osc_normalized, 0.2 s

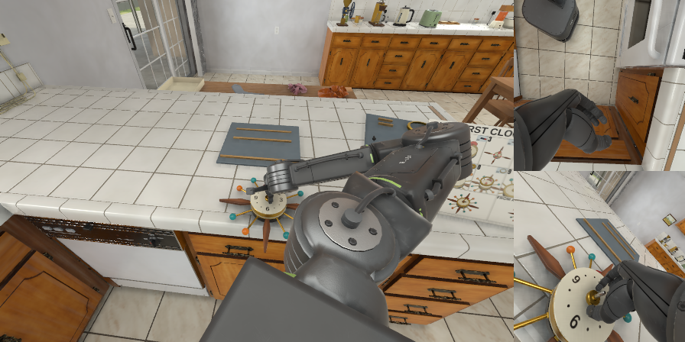R 271 -494 68, 0 0 -100, 55 -84 0, 17, tips 11 19 104, 13 59 106, 5 38 53, -8 34 48, -18 33 44. L 382 714 170, 28 85 -44, 16 41 90, 21, tips 10 -18 104, 17 -47 105, 0 -56 107, -8 -34 51, -18 -31 46. Base. Head -62 43. Camera 90 -72 605, 35 -64 -68, -88 -47 0

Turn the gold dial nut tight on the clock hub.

[0.000, 0.000, 0.000, 0.000, 0.000, 0.000, 0.58, 0.006, 0.005, 0.000, 0.000, -0.005, -0.006, 0.000, -0.002, 0.022, -0.006, 0.000, 0.014, 0.000, -0.006, 0.019, 0.000, 0.000, 0.000, 0.000, 0.000, 0.000, 0.48, 0.000, 0.000, 0.000, 0.000, 0.000, 0.000, 0.000, 0.000, 0.000, 0.000, 0.000, 0.000, 0.000, 0.000, 0.000, 0.000, 0.000, 0.000, 0.000, 0.000]
